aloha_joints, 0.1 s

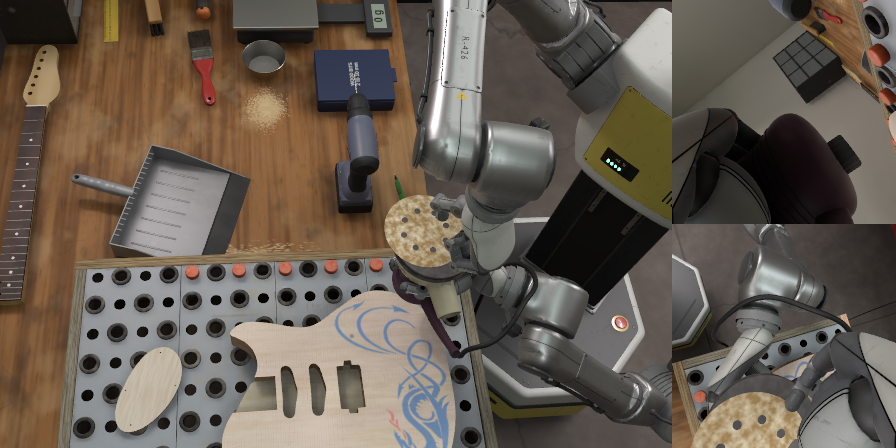R joints 138 50 -124 75 -40 86 131, 569 -156 483, -6 -61 -79, 12 78 -61, 24, tips 15 23 122, 17 79 124, 7 47 80, -11 44 72. L joints 48 12 -29 101 -115 40 74, 596 -191 352, 82 -58 1, 58 82 -1, 25, tips 14 -24 132, 25 -69 134, 7 -60 134, -10 -80 131. Torso joints 643. Camera 1065 -9 1342, -41 -27 -87, -65 76 7
[0.842, 0.205, -0.509, 1.762, -2.003, 0.691, 1.291, 0.24, 0.014, -0.024, 0.132, 0.025, -0.069, 0.134, 0.007, -0.060, 0.134, -0.010, -0.080, 0.131, 2.400, 0.876, -2.162, 1.314, -0.691, 1.509, 2.288, 0.23, 0.015, 0.023, 0.122, 0.017, 0.079, 0.124, 0.007, 0.047, 0.080, -0.011, 0.044, 0.072, 0.643]

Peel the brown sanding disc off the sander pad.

[0.852, 0.206, -0.504, 1.765, -2.015, 0.711, 1.317, 0.10, 0.017, -0.059, 0.122, 0.022, -0.048, 0.127, 0.005, -0.051, 0.130, -0.011, -0.075, 0.130, 2.352, 1.051, -2.098, 1.385, -0.622, 1.411, 2.242, 0.22, 0.015, 0.023, 0.122, 0.016, 0.078, 0.124, 0.006, 0.047, 0.080, -0.011, 0.044, 0.072, 0.644]
